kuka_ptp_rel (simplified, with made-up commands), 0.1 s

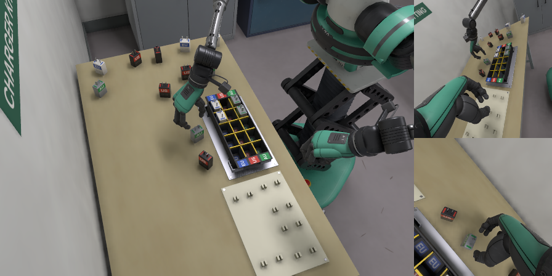R joints 105 9 -106 67 82 -62 52, 612 40 898, -19 -4 -98, 96 18 -20, 41, tips 15 19 125, 24 75 125, 7 75 126, -10 40 66, -22 39 60. L joints 59 107 -48 115 130 -60 -48, 402 372 1004, 3 -4 -100, -62 78 -5, 13, tips 15 -33 124, 24 -61 126, 6 -61 125, -10 -41 66, -22 -39 60. Torso joints 221. Base. Camera 857 701 1751, -24 -54 -80, -92 40 0

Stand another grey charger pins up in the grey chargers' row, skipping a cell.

R: PTP_REL {A1 -0.48, A2 -1.24, A3 -0.82, A4 -1.25, A5 0.04, A6 0.62, A7 0.72}
R: GRIP(41.7)
L: PTP_REL {A1 -0.02, A2 -0.04, A3 -0.04, A4 -0.09, A5 0.02, A6 -0.01, A7 -0.07}
L: GRIP(13.7)
